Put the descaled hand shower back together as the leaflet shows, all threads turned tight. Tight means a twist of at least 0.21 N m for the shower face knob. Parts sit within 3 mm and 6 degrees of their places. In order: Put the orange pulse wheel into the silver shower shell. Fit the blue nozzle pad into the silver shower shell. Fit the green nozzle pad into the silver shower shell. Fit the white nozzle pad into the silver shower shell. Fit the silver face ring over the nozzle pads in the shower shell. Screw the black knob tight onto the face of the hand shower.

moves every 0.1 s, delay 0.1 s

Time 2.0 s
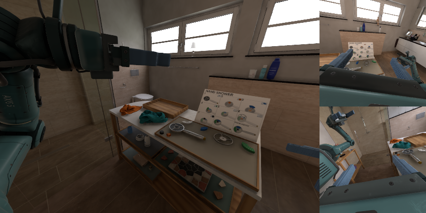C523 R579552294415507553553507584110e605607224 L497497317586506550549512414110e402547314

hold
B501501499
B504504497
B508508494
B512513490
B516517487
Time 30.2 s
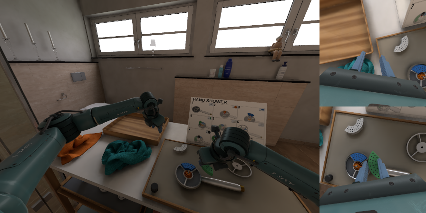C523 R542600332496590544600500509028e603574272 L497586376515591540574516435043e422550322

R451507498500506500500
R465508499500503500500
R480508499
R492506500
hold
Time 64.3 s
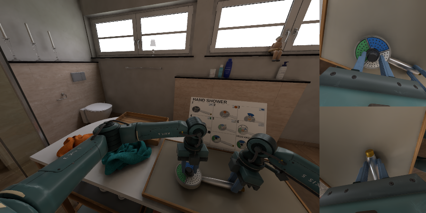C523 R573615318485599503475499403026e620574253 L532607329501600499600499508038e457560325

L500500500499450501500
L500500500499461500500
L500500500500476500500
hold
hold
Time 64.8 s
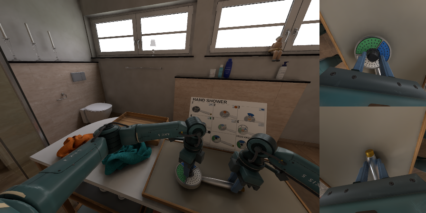C523 R573615318485599503475499403026e620574253 L532607329501600499564500577038e457562325

hold
L500500500500500500489
hold
L499500501
hold
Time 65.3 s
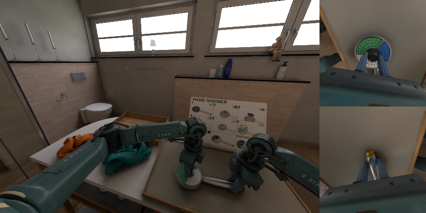C523 R573615318485599503475499403026e620574253 L532607329501600499563500578029e457562325

L499500501500505500500
L499500501500519500500
L499500501500533500500
L500500501500546500500
L500500501501554499500
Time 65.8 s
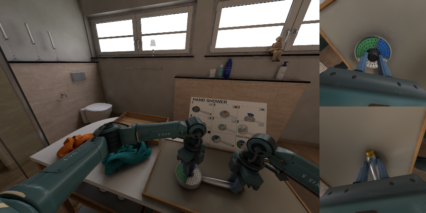C523 R573615318485599503475499403026e620574253 L532607329501600499586500552029e457561325

L500500501501557499500
L500500501500557499500
L500500501500558499500
L500500500500558499500
L501500500501557499500
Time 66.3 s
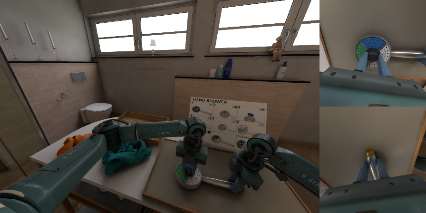C523 R573615318485599503475499403026e620574253 L532607329501600499586499449029e457558325

L501500500500557499500
L501500500500557499500
L501500500500557499500
L501500500500558499500
L501500500500558499500
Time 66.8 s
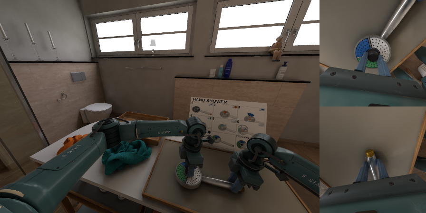C523 R573615318485599503475499403026e620574253 L532607330500600499486499401029e457556326

L501500499500557499500
L501501499500557499500
L501501499499558499500
L501501499499558499500
L500501499500557499500
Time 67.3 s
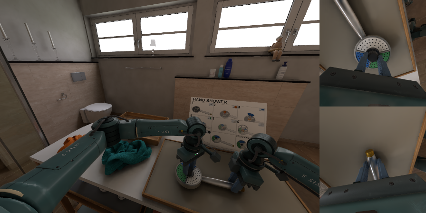C523 R573615318485599503475499403026e620574253 L532607330501600499406500465029e457555326

L500501499500557499500
L500501498500557499500
L500501498500557500500
L500501499500558500500
L500501499499554500500
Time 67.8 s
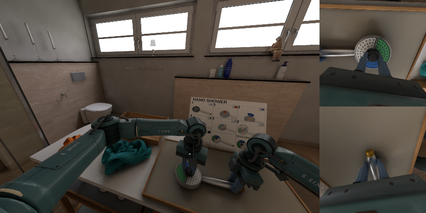C523 R573615318485599503475499403026e620574253 L532607330501600500418501557029e457554326

L499500499499545500500
L499500499500532500500
L499500499500516500500
hold
hold
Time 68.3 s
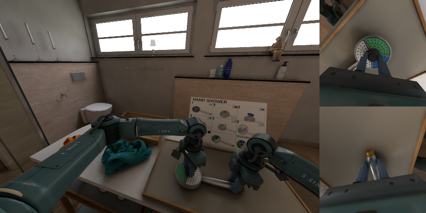C523 R573615318485599503476499403026e620574253 L532607330501600499465501594029e457553326

L499500500500500500509
hold
hold
hold
hold
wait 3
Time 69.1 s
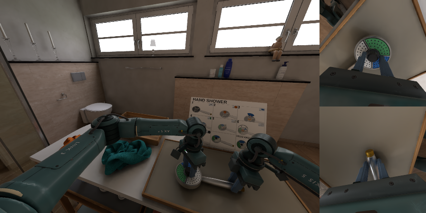C523 R573615318485599503475499403026e620574253 L532607330501600499465501594038e457553326

L500500500500499500500
L500500500500488500500
L500500500500474500500
L500500500500460500500
L500500500499449500500
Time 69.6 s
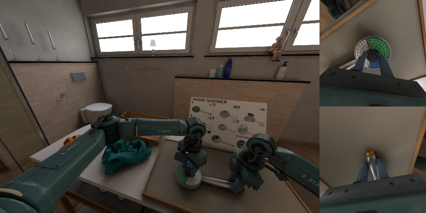C523 R573615318485599503475499403026e620574253 L532607330501600499441501581038e456553326

L500500500499444501500
L500500500500443501500
L501500499500443501500
L500500500500443500500
L500500500500443500500
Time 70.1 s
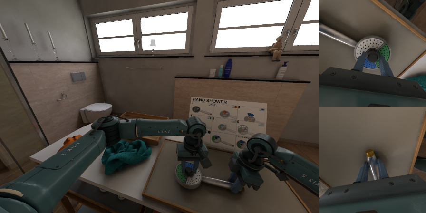C523 R573615318485599503475499403026e620574253 L532607329501600499402500479038e457554326

L500500500500443500500
L500500500500443501500
L500500500500443501500
L500500500500443500500
L500500500500443500500
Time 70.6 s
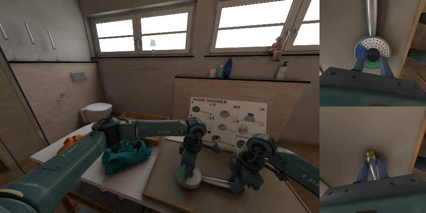C523 R573615318485599503475499403026e620574253 L532607329501600499462499408038e457555326

L500500500500443501500
L501500500500443501500
L500500500500443500500
L500501500500443500500
L500501500500443501500
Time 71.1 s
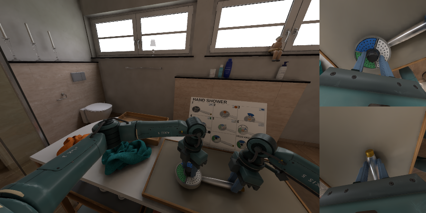C523 R573615318485599503475499403026e620574253 L532608330501600499571499429038e457558325

L500500500500443501500
L500499500500443500500
L500500500500443500500
L500500500500443501500
L500500500500443501500
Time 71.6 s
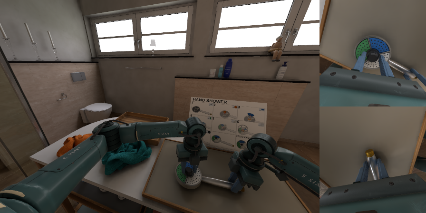C523 R573615318485599503475499403026e620574253 L532608330501600499598499518038e457559325

L500500500500450500500
L500500500500461500500
L500500500500476500500
hold
hold
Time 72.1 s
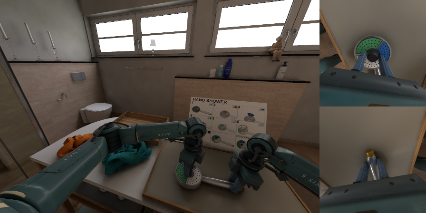C523 R573615318485599503475499403026e620574253 L532608329501600499563500578038e457561325

L500500500500500500489
L500499500500503500500
L500499500500515500500
L500499500500529500500
L500499500500542500500
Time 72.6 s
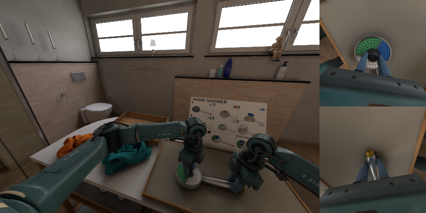C523 R573615318485599503475499403026e620574253 L532608329501600499574500567029e457561325

L500499500500552499500
L500499500500556499500
L500499500500557500500
L500499500500557500500
L500499500500557499500
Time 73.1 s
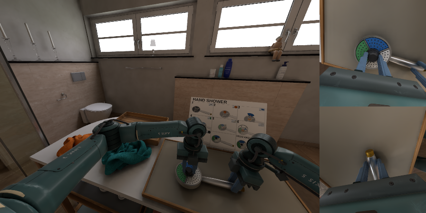C523 R573615318485599503475499403026e620574253 L532608329500600499597499475029e457558325

L500499500500558499500
L500499500500558499500
L501499500500557499500
L501499500500557499500
L501500500500557499500
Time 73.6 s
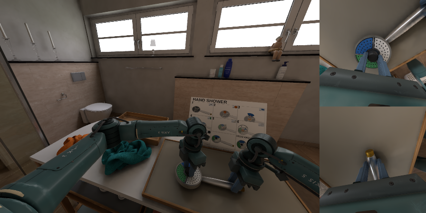C523 R573615318485599503475499403026e620574253 L532608330500600499514499401029e457556325

L500500500500557499500
L500500499500557499500
L500500499500558499500
L500500499500558499500
L500500499500557500500
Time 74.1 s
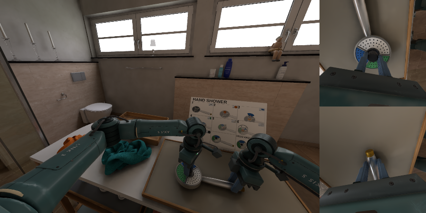C523 R573615318485599503475499403026e620574253 L532608330501600499426500433029e456555326

L500500499500557500500
L500500499500557499500
L500500499500557499500
L500500499500557500500
L500500499500558500500
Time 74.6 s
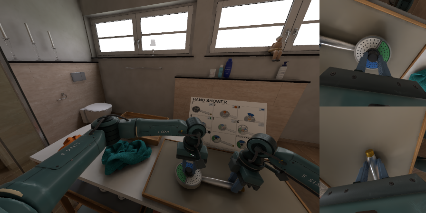C523 R573615318485599503476499403026e620574253 L532608330501600499409501542029e457553326

L500500500500556500500
L500500500500548500500
L499500500500537500500
L499500500500521500500
hold
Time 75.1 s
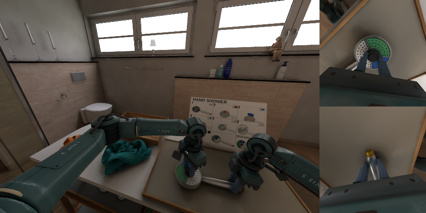C523 R573615318485599503476499403026e620574253 L532608330501600499464501593029e457553326

hold
hold
L499500500499499500509
hold
L500500500500500500500
hold
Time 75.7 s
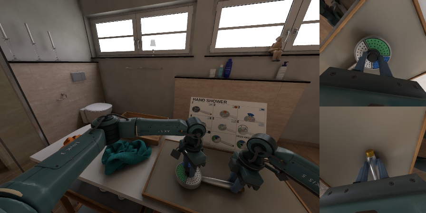C523 R573615318485599503476499403026e620574253 L532608329501600499465502594038e456553326

L500500500500492500500
L500500500500478500500
L500500500500464500500
L500500500500452501500
L500500500500445501500
